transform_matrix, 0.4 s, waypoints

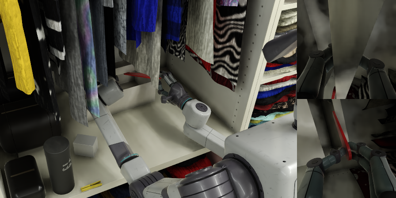R 776 6 175, 96 21 16, -13 -13 98, 0, tips 0 -8 143, 12 9 145, -12 10 145. L 920 178 169, 94 -25 -23, 26 8 96, 0, tips 0 8 145, 12 -8 146, -12 -7 146. Camera -199 585 910, 70 -39 -60, -46 -89 4
right matrix: -0.227 -0.135 0.964 0.776 0.969 -0.132 0.210 0.006 0.099 0.982 0.160 0.175; gripper: 0.000; thumb: 0.000 -0.008 0.143; index: 0.012 0.009 0.145; middle: -0.012 0.010 0.145
left matrix: 0.217 0.260 0.941 0.920 0.966 0.080 -0.245 0.178 -0.139 0.962 -0.234 0.169; gripper: 0.000; thumb: 0.000 0.008 0.145; index: 0.012 -0.008 0.146; middle: -0.012 -0.007 0.146

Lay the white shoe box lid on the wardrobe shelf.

right matrix: -0.227 -0.136 0.964 0.776 0.969 -0.134 0.209 0.006 0.101 0.982 0.162 0.175; thumb: 0.000 0.006 0.136; index: 0.012 -0.006 0.137; middle: -0.012 -0.008 0.135
left matrix: 0.249 -0.075 0.966 0.915 0.967 0.080 -0.243 0.179 -0.059 0.994 0.092 0.214; thumb: 0.000 -0.014 0.133; index: 0.012 0.009 0.138; middle: -0.012 0.009 0.139
